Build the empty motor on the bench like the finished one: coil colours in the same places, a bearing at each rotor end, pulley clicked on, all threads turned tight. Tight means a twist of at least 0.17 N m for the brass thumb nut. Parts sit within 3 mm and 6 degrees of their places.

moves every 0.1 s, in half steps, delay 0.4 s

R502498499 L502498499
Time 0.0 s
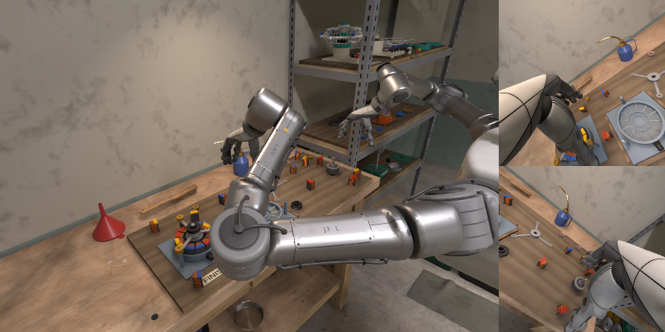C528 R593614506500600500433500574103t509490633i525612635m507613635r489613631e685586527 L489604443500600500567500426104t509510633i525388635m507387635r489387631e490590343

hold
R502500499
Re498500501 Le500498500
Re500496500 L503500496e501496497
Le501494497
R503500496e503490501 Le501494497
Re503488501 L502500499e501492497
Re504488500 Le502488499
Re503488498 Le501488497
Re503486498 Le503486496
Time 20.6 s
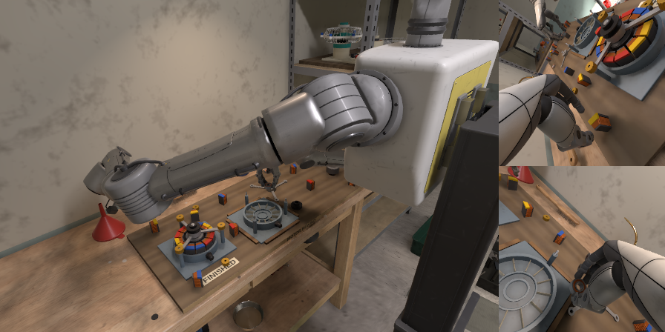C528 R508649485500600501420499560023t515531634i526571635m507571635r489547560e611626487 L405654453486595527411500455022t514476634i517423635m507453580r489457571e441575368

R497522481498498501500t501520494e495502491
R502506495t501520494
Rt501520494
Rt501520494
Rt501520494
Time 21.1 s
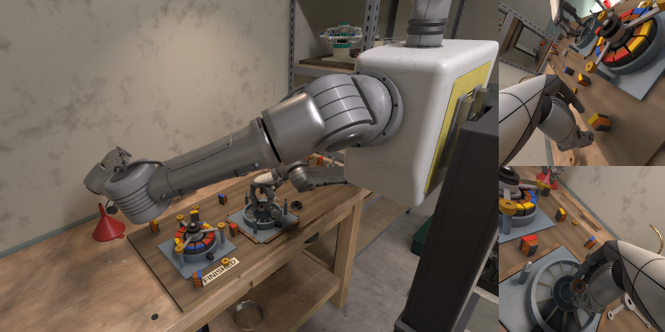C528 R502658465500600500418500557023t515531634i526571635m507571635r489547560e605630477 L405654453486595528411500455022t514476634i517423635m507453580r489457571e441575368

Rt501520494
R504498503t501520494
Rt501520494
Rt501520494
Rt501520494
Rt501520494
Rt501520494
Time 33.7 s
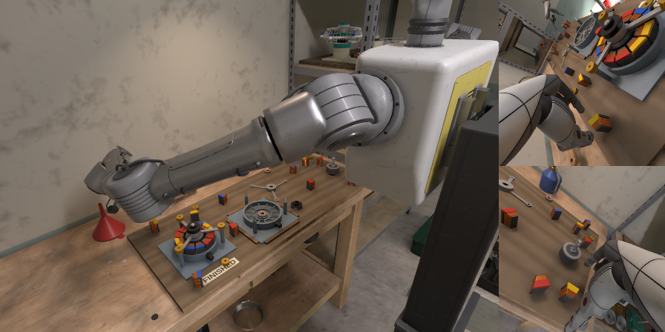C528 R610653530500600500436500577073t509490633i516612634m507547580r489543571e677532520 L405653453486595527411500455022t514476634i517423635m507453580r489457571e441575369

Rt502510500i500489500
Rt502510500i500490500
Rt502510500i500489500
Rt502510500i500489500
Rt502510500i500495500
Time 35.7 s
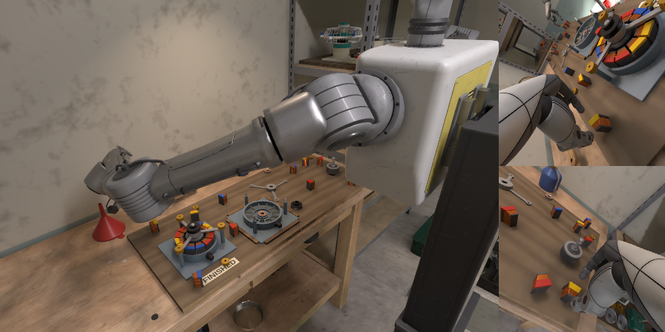C528 R610656530500600500437500577022t514524635i516577636m507547580r489543572e676534521 L405653453486595527411500455022t514476634i517423635m507453580r489457571e441575369

hold
hold
hold
Rt501505499i500498500
Rt501507500i500495500
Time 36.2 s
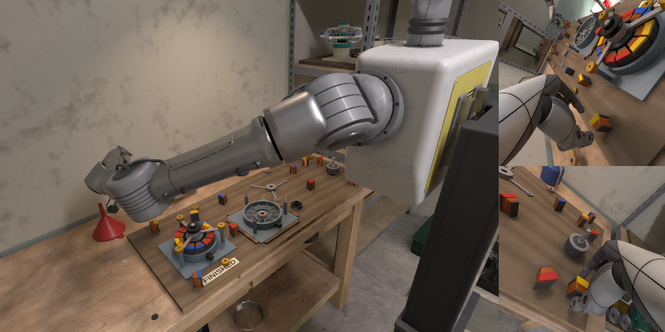C528 R610663531500600500437500577022t514524635i516578635m507547581r489543572e673541523 L405653453486595527411500455022t514476634i517423635m507453580r489457571e441575369

Rt501506500
Rt501504500i500495500
Rt501505500i500495500
Rt500499500i500495500
Rt500501500i500499500
Rt501507498i501494498m500500499r500500499
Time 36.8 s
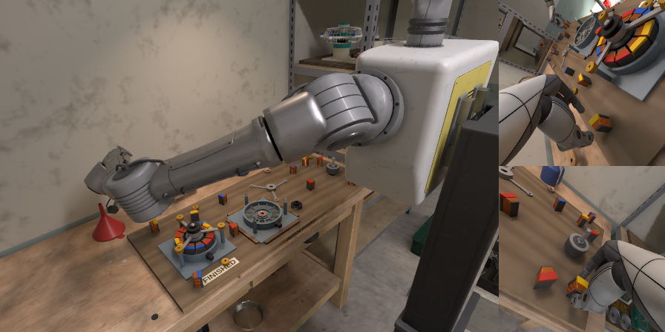C528 R610663531500600500437500577014t515530635i516574635m507547581r489543572e673541523 L405653453486595527411500455022t514476634i517423635m507453580r489457571e441575369

Rt501514496i501490497m500500496r500500497
Rt502516495i502487496
R501490497500498500500t501514496m500500496r500500497
R498468497500492500500t501514496i502486496m500500497r500500497
R492442493500484500500t501514496m500500497r500500497
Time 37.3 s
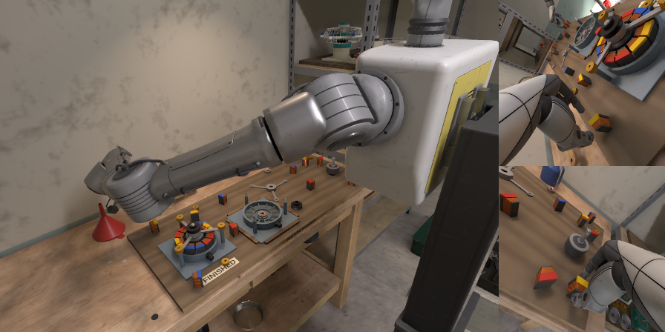C528 R610663531500600500437500577011t515531635i517570635m507547580r489543571e673541523 L405653453486595527411500455022t514476634i517423635m507453580r489457571e441575369

R480418484502474499500t501514496m500500497r500500497
R464408472500466500500t501514496m500500497r500501497
R447414463500462500500t501514496m500500497r500501497
R434426454500460500500t501514496m500500497r500501497e495466498
R424436450498460501500t501514496m500500497e483478510
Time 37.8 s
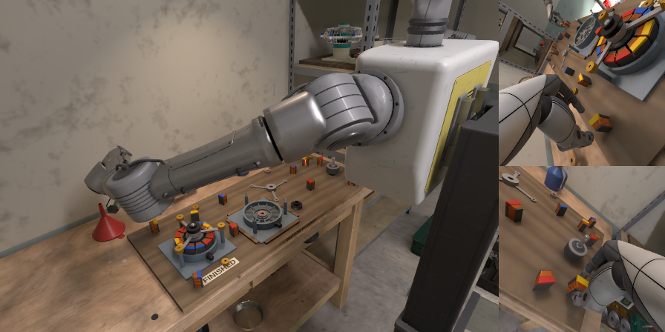C528 R609657530500600500432500573009t516533634i517570635m507547574r489543566e675536521 L405653453486595527411500455022t514476634i517423635m507453580r489457571e441575369

R420446446498462501500t501514496m500501497r500501498e470490521
R418456443500462500500t501514496e458498532
R417464441500462500500t501514496r500502499e441502542
R414470440500462500500t501514496e426506548
R411474439500462500500t501514496e412506551
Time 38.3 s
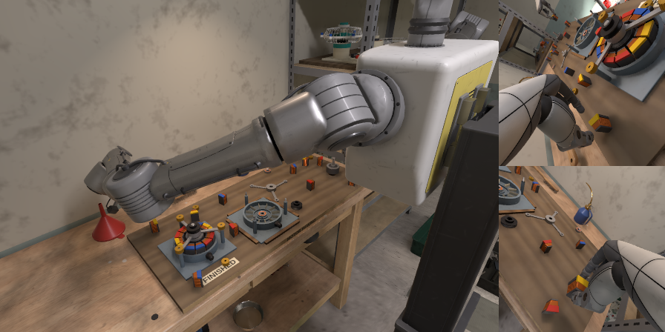C528 R594636520501600501411500546009t516533634i517570635m507547569r489545562e677524519 L405653453486595527411500455022t514476634i517423635m507453580r489457571e441575369

R411478439498462501500t501514496e397502550
R413484438499462503500t501514496e384500546
R411488439501462502500t501514496
R411490438500464500500t501514496
R411494438500462500500t501514496
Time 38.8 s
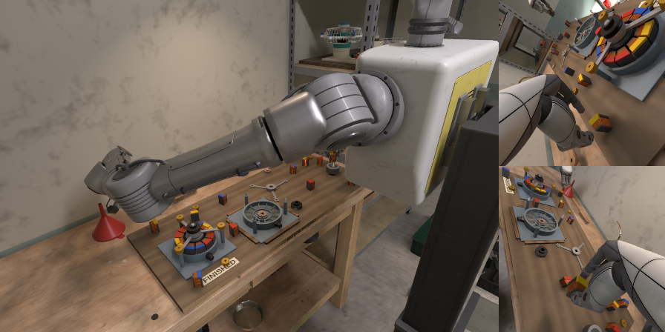C528 R571627505501600501401501512010t516533634i517570635m507548568r489547560e661524529 L405653453486595527411500455022t514476634i517423635m507453580r489457571e441575369

R412498437498462501500t501514496
R411502439499462503500t501514496
R411504439501462502500t501514496e363496492
R413510438500464500500t501514496e362492483
R414514440498464501500t501514496e367498471
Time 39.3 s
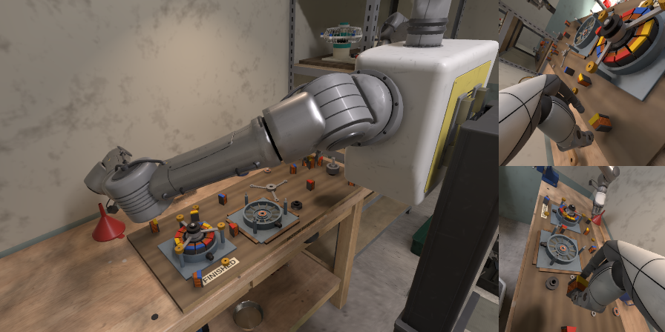C528 R547625489501600501403501477010t516533634i517570635m507548568r489547560e627524539 L405654453486595527411500455022t514476634i517423635m507453580r489457571e441575368

R414520440499462503500t501514496
R415524442499462503500t501514496
R419532444498462501500t501514496
R424540449501462502500t501514496
R430550452501464502500t500514496
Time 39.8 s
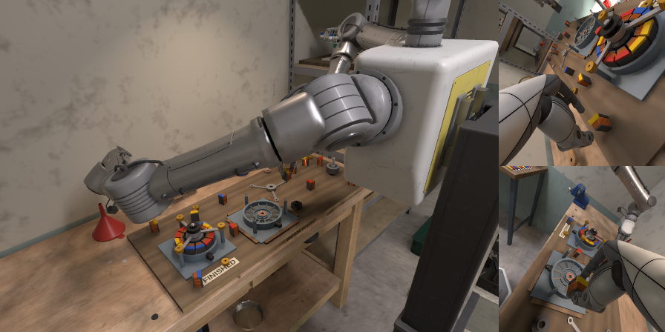C528 R523628473501600500416501445010t516533634i517570635m507548568r489547560e590523536 L405654453486595527411500455022t514476634i517423635m507453580r489457571e441575368

R443556459498468501500t500514496
R461552471498474501500t500514496
R481538486499482503500t500514496
R495518496t500514496
Rt500514496
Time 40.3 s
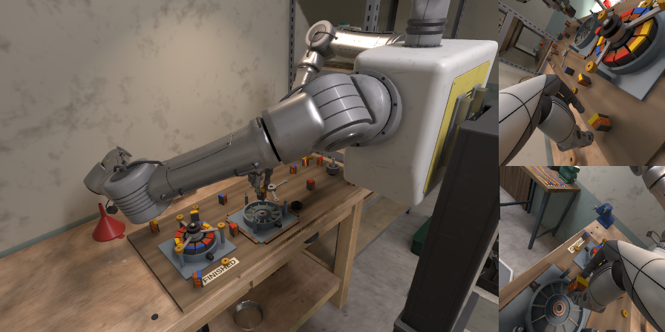C528 R500638459501600501441501419010t516533634i517570635m507548568r489547560e560528522 L405654453486595528411500455022t514476634i517423635m507453580r489457571e441575368

R503496501t500514496
Rt500514496
R502498499t500514496
Rt500514496
R505498502t500514496
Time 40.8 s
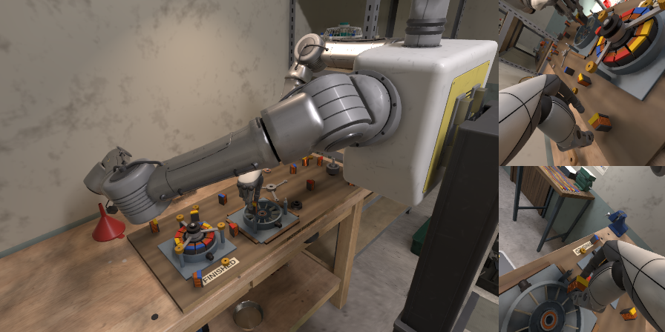C528 R494647454500600500453500412010t516533634i517570635m507548568r489547560e552536516 L405654453486595527411500455022t514476634i517423635m507453580r489457571e441575368

Rt500514496
Rt500514496
Rt500514496
Rt500514496
Rt500514496
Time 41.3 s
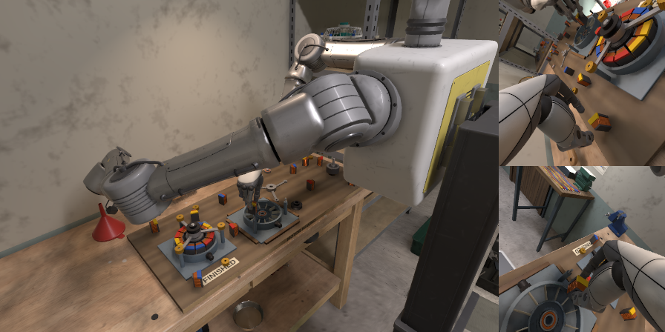C528 R494647454500600500453500412010t516533634i517570635m507548568r489547560e552536516 L405654453486595528411500455022t514476634i517423635m507453580r489457571e441575368

R504502500500498500500t500514496 L504508500500496500500
R506506499500496500500t500514496 L507522501500494500500
R506516499t500514496 L507538501500494500500
R504524500t500514496 L504546500e511522533
R504532500t500514496 L504534500
R503536501t500513496
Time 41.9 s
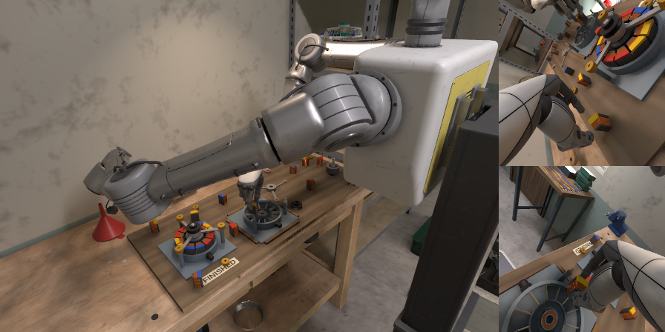C528 R494647455500600500453500412010t516533634i517570635m507548568r489547560e552536516 L405654453486595527411500454022t514476634i517423635m507453580r489457571e441576368

R504536500t500513496
R503530498t500514496
R503518498t500513496
Rt500513497
Rt500513496
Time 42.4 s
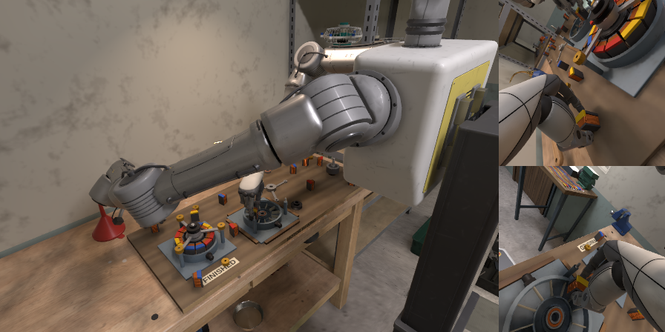C528 R495655455500600500454500411010t516533634i517570635m507548568r489547560e552543516 L405663453485595527413500451022t514476634i517423635m507453580r489457571e443580371

Rt500514496
Rt500514496
Rt499513496
Rt499513496
Rt499513496 L504496500
Rt499513496
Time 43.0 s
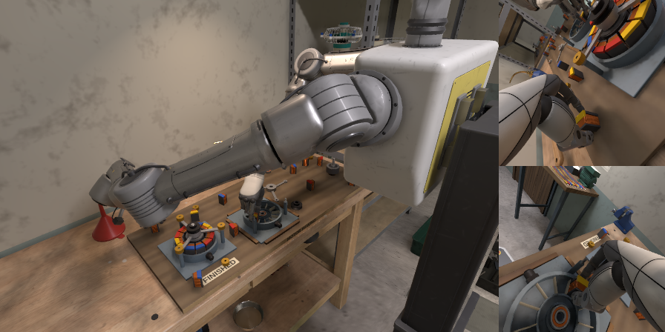C528 R495659454500600500454500411010t516533634i516570635m507548568r489547560e552547515 L405663453485595527413500451022t514476634i517423635m507453580r489457571e443580371

Rt499513497
Rt499513497 L503496498
Rt499513497
Rt499508498i501491498 Lt500497500i499503500
Rt500501500i500499500 Lt501495500i500505500
Rt500499500i500501500 Li500505500
Lt501496500i500505500
Rt500499500i500501500 Lt501496500i500505500
Li500505500
Rt499496499i500505500 Lt500501500i500506500
Rt499492499i500508500m500499505r500498504 Lt500497499i500505499
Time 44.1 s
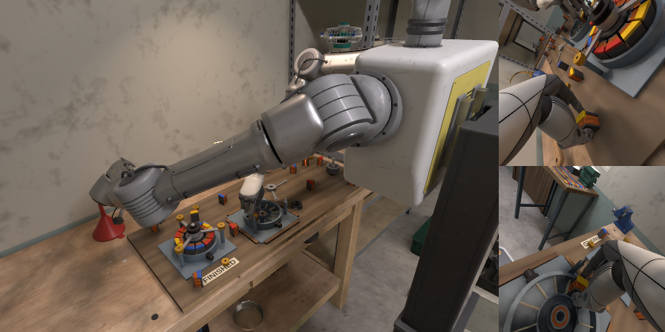C528 R495659454500600500454500411012t515531634i516571635m507548568r489547560e552547515 L405663453485595527413500451015t515472634i517427636m507453580r489457571e443580371

Rt499494500i500508500m500498508r500499505 Lt501490498i502509497m500500497r500500497
Ri500502500m500499509r500499506 Lt501483496i502512496
R503492501m499500507r500499506 L504488500t501484496i502512496m500500496r500500497
R504476500r500499505 L509466500500498500500t502484496i502514496m500500497r500500497
R508462510500504500500m500500502r500499504 L521444504500494500500t501485496m500500497r500500497
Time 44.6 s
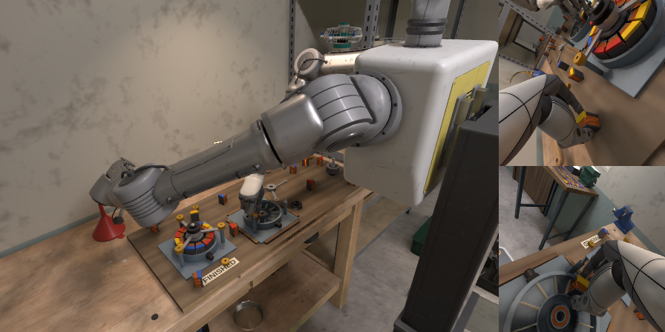C528 R495659455500600500454500411021t514525634i516577635m507547571r489546562e552547515 L405663453485595527413500451012t515471634i516432636m507453580r489457571e443580371

R522454536500512500500r500499502 L548426508500490500500t501485496m500500497r500500497
R535458563500520500500m500500501 L574422514500488500500t501485496m500500497r500499497e488460441
R544470583500524500500 L593434519500488500500t501485496m500500497r500499497e491464450
R550482594500526500500 L604448522502488499500t501485496m500500497r500499497e495474462
R552490597500526500500 L608462522502488499500t501485496m500500497e498484471
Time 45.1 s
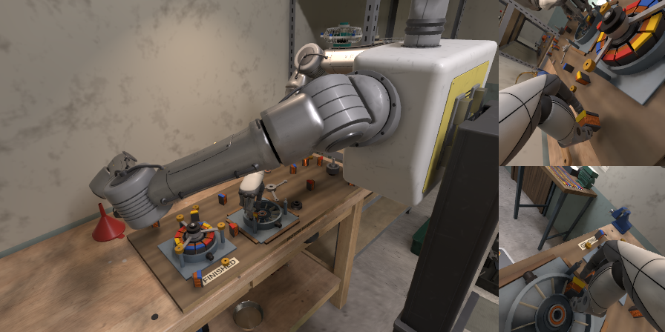C528 R495654456500600500452500412023t514523634i516578635m507547579r489544571e553543516 L408655454484595526414500449010t515469634i517432636m507453575r489456566e442577366

R549494596500526500500 L607470520502488499500t502485496m500500497r500499498e499490482
R548496595500528500500 L610476521502486499500t502485496m500499498
R548496595500528500500 L610480521502486499500t502485496r500498499
R550498594500526500500 L613484522501488497500
R549498596502526499500 L613488522501488497500
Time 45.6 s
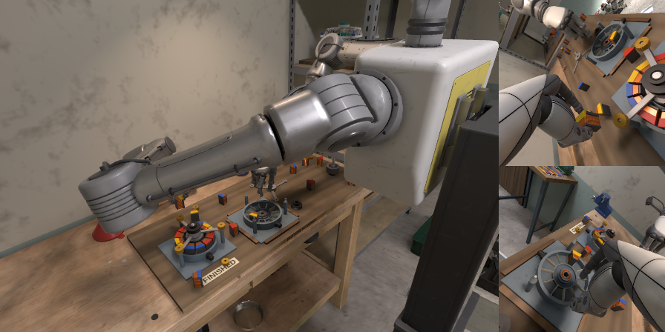C528 R507648480500600500433500425022t514523634i516578635m507547580r489544571e573537531 L433641459480595524421499439010t515469634i517432636m507453570r489455561e439568352

R548500595502528499500 L611494523502486499500
R548500595500528500500 L611498523500486500500
R548502595500526500500 L611500523500488500500
R548504595502526499500 L611502523500488500500
R548506595502528499500 L611508523503486501500
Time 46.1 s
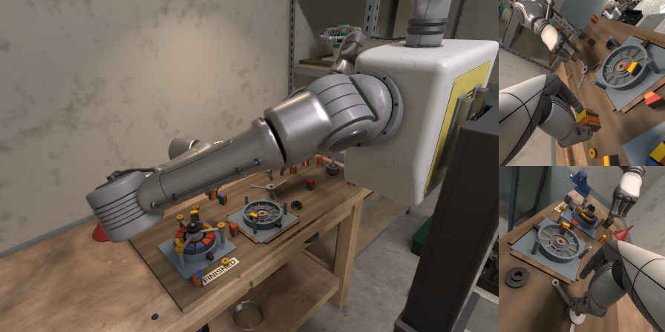C528 R519647505500600500417500445022t514523634i516578635m507547580r489544571e597537539 L462637465478595522429500430011t515469634i517432636m507452568r489453560e441573352

R547508593501528502500 L610514521503486501500
R546512591501526502500 L605520520500488500500
R543514581502524499500 L592524518500490500500
R532516562502518499500 L570530511500492500500
R520514539502514499500 L544526505500494500500
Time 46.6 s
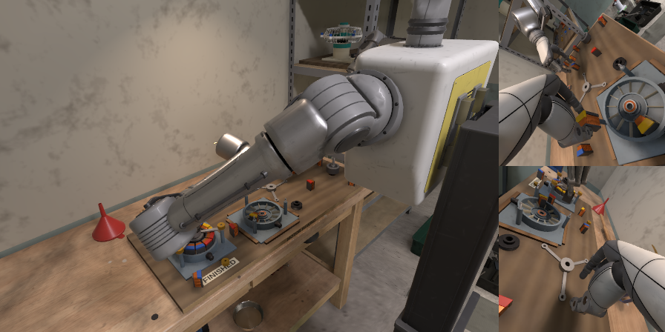C528 R532649531500600500405500468022t514523634i516578635m507547580r489544571e616537541 L491639471476595519438500421011t515469634i517432636m507452568r489453560e451594361

R509508516 L519514501
hold
L500498496502500499500
hold
hold
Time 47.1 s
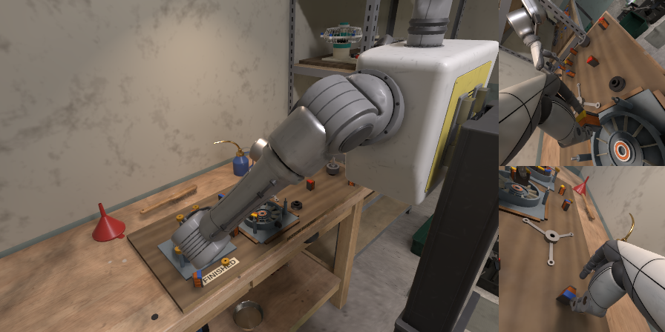C528 R541653549500600500401500485022t514523634i516578635m507547580r489544571e625542540 L510646475474595516445500416011t515469634i517432636m507452568r489453560e465611371

hold
hold
R497496495 L497500495
R496496493 L494500494
hold
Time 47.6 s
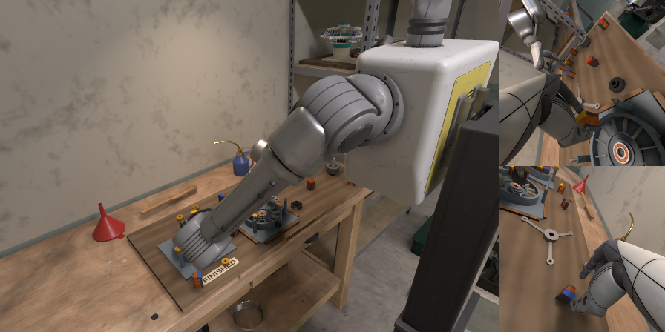C528 R541653549500600500401500485022t514523634i516578635m507547580r489544571e626542540 L510646475475595517445500416011t515469634i517432636m507452568r489453560e466611371

hold
hold
R501500497 L502500499
R503512496500502500500 L501506497503498501500
R503528496499504503500 L501512497505496502500
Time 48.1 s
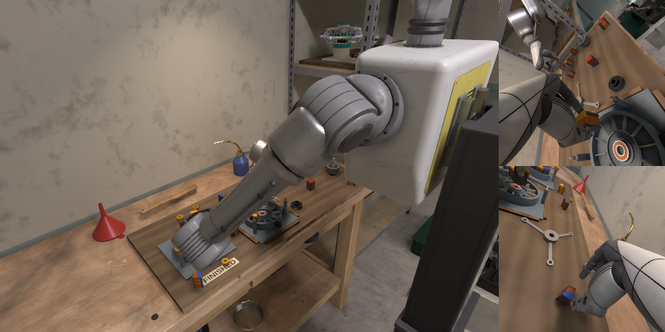C528 R540653548500600500401500485022t514523634i516578635m507547580r489544571e625542540 L509646475475595517445500416011t515469634i517432636m507452568r489453560e466611370

R503542496 L501520497
R503546498 L501528497
R501530497 L498534497
R499510498 L498536497
L500534496
L501528497
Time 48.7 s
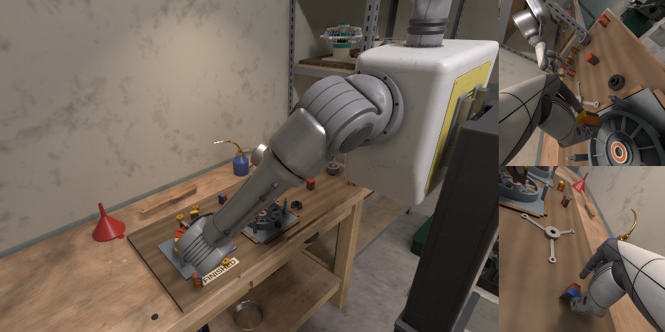C528 R540659548499600500401499486022t514523634i516578635m507547580r489544571e626548540 L509649475474595519447502416011t515469634i517432636m507452568r489453560e468613369

L501514497
L501504497
hold
hold
Rt500502500i500499500 Lt502489497i501511497
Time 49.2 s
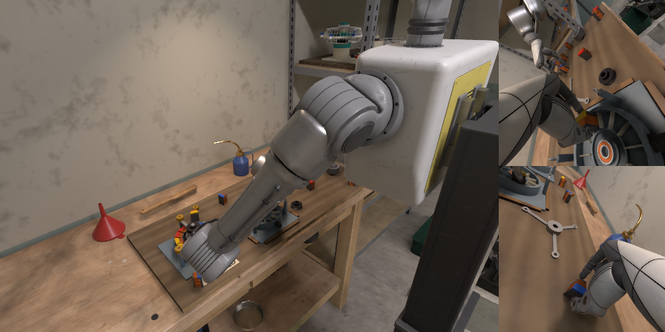C528 R540663548499600500401499486022t514523634i516578635m507547580r489544571e626552539 L509658475474595519446502416011t515469634i517432636m507452568r489453560e471616366

Rt501505500i500495500 Lt500496499i500504499
Rt501505500 Lt500501500i500499500
Rt501505500i500495500
Rt501504500i500495500 Lt500501500i500499500
Rt501504500i500495500
Rt501504500i500495500 Lt499503500i500497500
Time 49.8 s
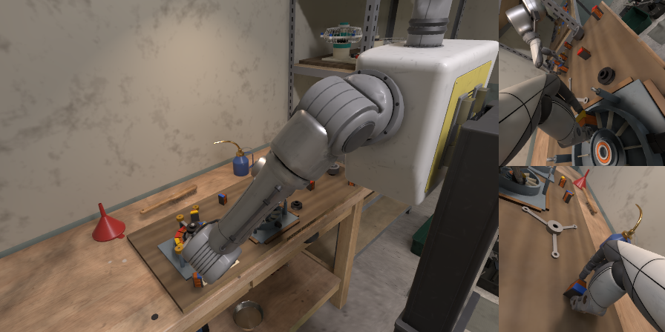C528 R541663548499600500401499486018t515527634i516576635m507547580r489544571e626552539 L509659475474595519446502416012t515470634i517431636m507452568r489453560e472616366

Rt500501500i500499500 Lt499506500i500493500m500500502r500501503
Rt500506498i500494498m500500499r500500499 Lt499506500i500493500m500501507r500503506
Rt501511496i502488496m500500497r500500497 Lt500503500m500502508r500503507
Rt501514496i502486496m500500496r500500497 Lm499501508r500502507
Rt501513496r500500497
